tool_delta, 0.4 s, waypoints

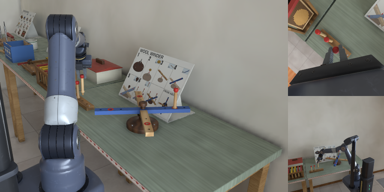R -304 462 1375, -3 91 42, 100 0 7, 20. Base. Camera 625, 1 38 92, 100 -3 0

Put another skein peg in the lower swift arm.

R430580415488500524489 B500500500
